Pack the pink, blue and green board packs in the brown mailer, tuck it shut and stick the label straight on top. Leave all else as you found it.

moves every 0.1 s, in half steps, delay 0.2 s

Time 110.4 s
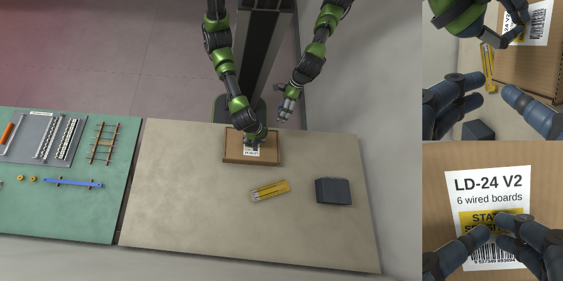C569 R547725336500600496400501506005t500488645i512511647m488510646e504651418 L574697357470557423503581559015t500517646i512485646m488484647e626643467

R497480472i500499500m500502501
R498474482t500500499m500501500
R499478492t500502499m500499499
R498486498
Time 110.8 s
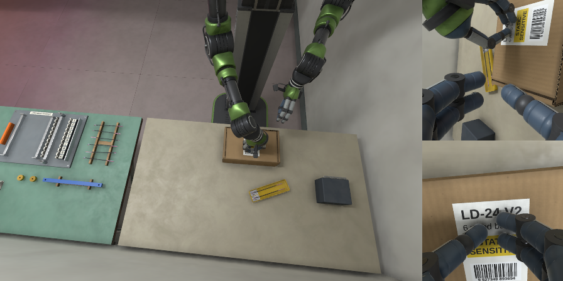C569 R547723329500600496400500506009t500486646i512512647m488512648e505650414 L574697357470557423503581559015t500517646i512485646m488484647e626643467

hold
hold
hold
R500482502t500496500i500504500m500504500 Lt500504500i500496501m500496500
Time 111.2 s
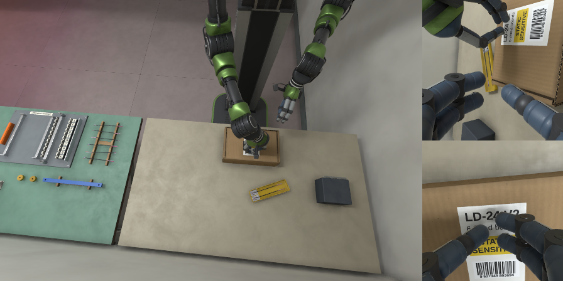C569 R546721328500600495400500506006t500488645i512511647m488511647e505650413 L574697357470557423503581559015t500517646i512485646m488484647e626643467

R496464504496500500500t500487500i500512500m500512500 Lt500512500i500487501m500487500
R477440516482500502500t500480500i500520500m500520500 Lt500520500i500479500m500480500
R453428533464500501500t500475500i500525500m500526500 Lt500525500i500474500m500474500
R418440550444500503500t500473500i500528500m500528500 L498496504t500527500i500472500m500472500
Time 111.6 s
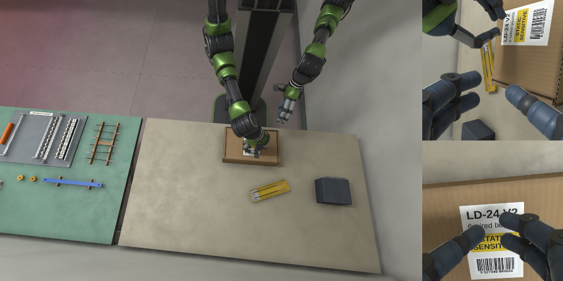C569 R546717328500600494400500506019t500481646i512517647m488517647e505650414 L574697357470557423503581559029t500524646i512478647m488478647e626643467

R394460566432500504500t500472500i500528500m500529500 Lt500524500i500476500m500475500
R378476574428500505500t500479499i500521499m500521499 Lt500516499i500484499
R378482572432500504500t500488499 Lm500492499
R395486560444502505500m500505499 L500500500
